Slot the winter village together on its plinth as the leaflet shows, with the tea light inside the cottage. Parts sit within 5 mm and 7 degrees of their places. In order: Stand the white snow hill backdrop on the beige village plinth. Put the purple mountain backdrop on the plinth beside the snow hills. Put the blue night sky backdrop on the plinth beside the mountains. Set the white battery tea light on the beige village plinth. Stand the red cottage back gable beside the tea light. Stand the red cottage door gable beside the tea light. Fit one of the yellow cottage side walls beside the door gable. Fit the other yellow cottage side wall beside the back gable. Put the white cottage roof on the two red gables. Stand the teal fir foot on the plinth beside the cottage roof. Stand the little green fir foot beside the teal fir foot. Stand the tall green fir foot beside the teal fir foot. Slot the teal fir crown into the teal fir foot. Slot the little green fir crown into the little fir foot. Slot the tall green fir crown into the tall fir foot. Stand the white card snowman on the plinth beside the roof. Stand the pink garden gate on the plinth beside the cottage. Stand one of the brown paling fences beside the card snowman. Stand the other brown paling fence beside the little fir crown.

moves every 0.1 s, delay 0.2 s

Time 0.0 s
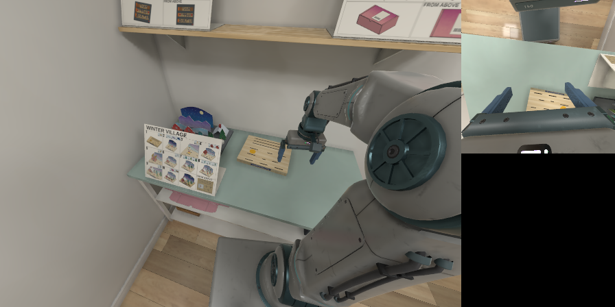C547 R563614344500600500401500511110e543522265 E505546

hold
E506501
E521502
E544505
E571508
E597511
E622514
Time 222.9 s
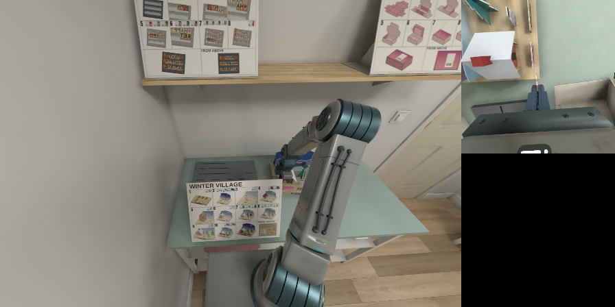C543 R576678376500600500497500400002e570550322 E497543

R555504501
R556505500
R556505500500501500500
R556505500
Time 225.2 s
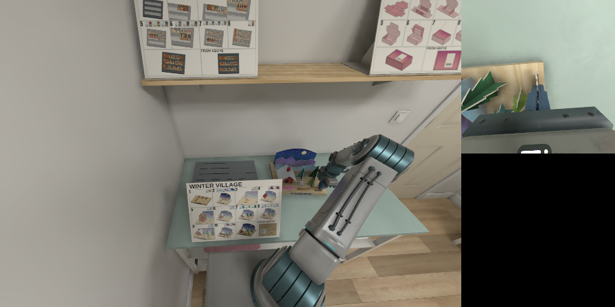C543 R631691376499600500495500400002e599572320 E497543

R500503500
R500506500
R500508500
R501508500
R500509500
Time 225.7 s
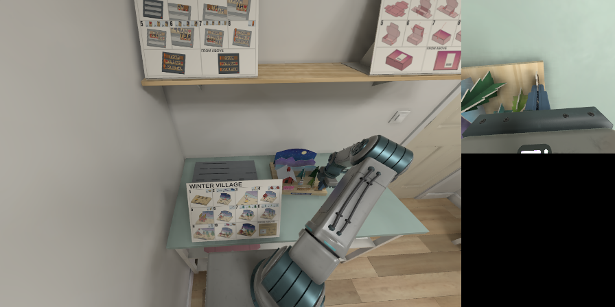C543 R631693376499600500495500400002e599574321 E497543

R500509500
R500505500
hold
hold
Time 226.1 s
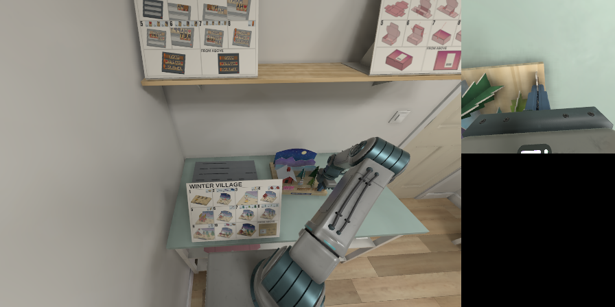C543 R631696376499600500495500400002e599575322 E497543

R500503500500500501516
hold
R500501500
hold
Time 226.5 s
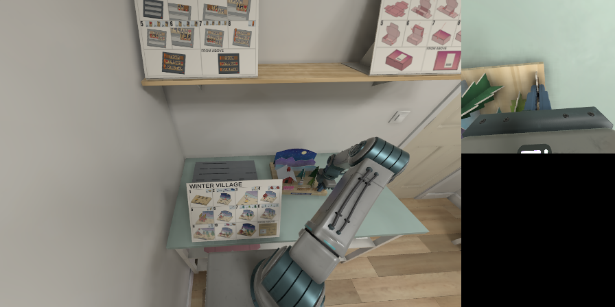C543 R631697376499600500495500400018e600576322 E497543

hold
hold
R500491500
R500480499
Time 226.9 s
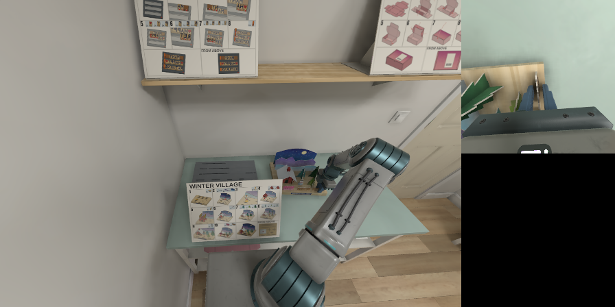C543 R631696376499600500495500400018e600576321 E497543

R499467497
R497460493
R494457485500501500500
R491460475500503500500
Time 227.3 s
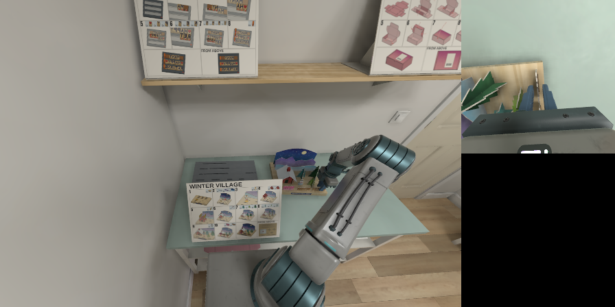C543 R631687375499600500495500400018e597568317 E497543

R489463468500503500500
R488466466500503500500
R488468467499503500500
R489471470
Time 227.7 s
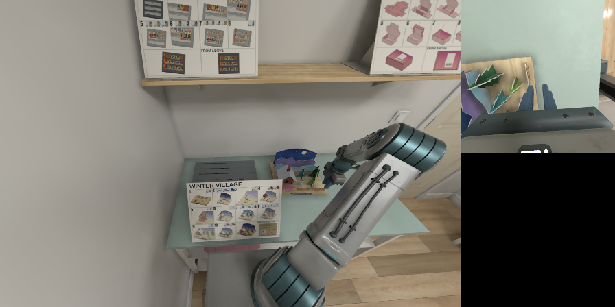C543 R627671365499600501492501400018e591552307 E497543

R491478476499502501500
R494485483
R497493492
R499498498500500500500
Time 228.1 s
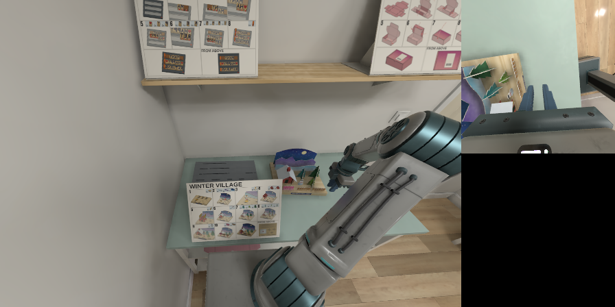C543 R623660354499600500488500401018e585543298 E497543

R500500500
hold
hold
hold
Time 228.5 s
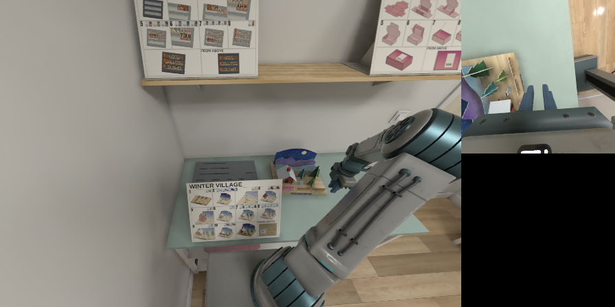C543 R622659352499600500488500401018e584543297 E497543

hold
hold
hold
hold
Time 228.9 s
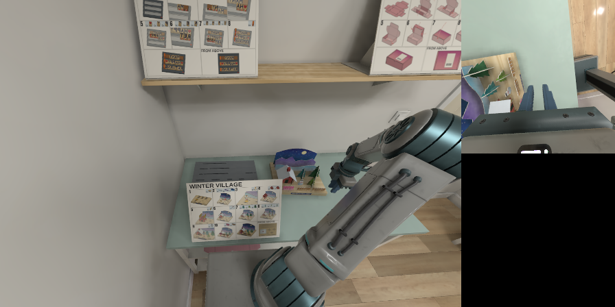C543 R622659352499600500488500401018e584543297 E497543

hold
hold
hold
hold
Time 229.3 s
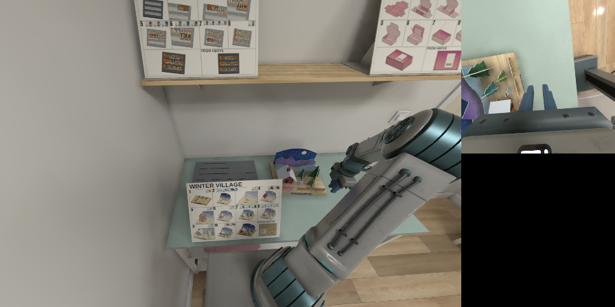C543 R622659352499600500488500401018e584543297 E497543

done
